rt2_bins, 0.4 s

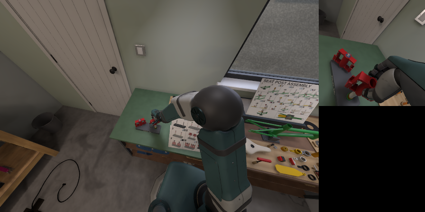R 364 405 168, -2 4 -100, 67 74 2, 19, tips 14 28 124, 24 62 126, 6 63 125. Base. Head 25 52. Camera 8 205 858, 56 26 -79, 42 -91 0

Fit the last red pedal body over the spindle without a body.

0 128 128 117 128 128 128 243 128 128 128 128 128 128 128 128 128 128 128 128 128 128
